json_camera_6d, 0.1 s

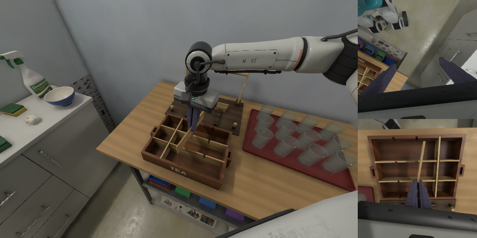R 50 30 531, 0 70 72, -85 -38 37, 4. L -394 84 197, 0 70 72, -96 21 -21, 128. Base. Head -17 46. Camera 522, 0 -70 -72
{"right": {"position": [0.050, 0.030, 0.531], "rotation": [-0.529, 0.611, -0.590, -0.849, -0.380, 0.368], "gripper": 0.004}, "left": {"position": [-0.394, 0.084, 0.197], "rotation": [0.296, 0.684, -0.666, -0.955, 0.213, -0.206], "gripper": 0.128}, "base": [0.000, 0.000, 0.000], "head": [-0.300, 0.798]}

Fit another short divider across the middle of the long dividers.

{"right": {"position": [0.043, 0.045, 0.523], "rotation": [-0.422, 0.649, -0.633, -0.907, -0.302, 0.295], "gripper": 0.000}, "left": {"position": [-0.394, 0.084, 0.197], "rotation": [0.297, 0.684, -0.666, -0.955, 0.213, -0.206], "gripper": 0.128}, "base": [0.000, 0.000, 0.000], "head": [-0.297, 0.798]}
